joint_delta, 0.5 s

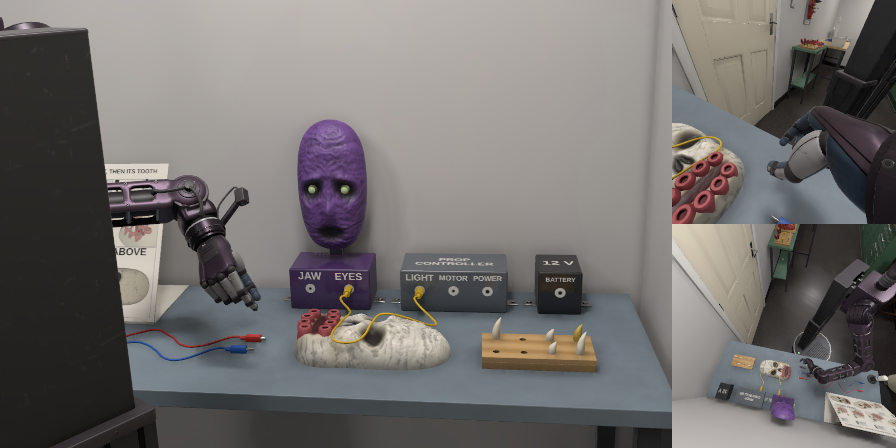R joints 48 5 113 107 -92 -74 125, 29 -451 913, -40 -37 -84, -68 74 0, 15, tips 13 20 104, 13 58 105, 5 37 62, -8 34 56, -18 33 50. Torso joints 787. Base. Camera -913 337 1390, 66 -69 -28, -73 -68 -5

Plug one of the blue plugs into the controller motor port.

R497505503499504501495501t500501500i500500500m500500499r499500500l500500499 B572522528
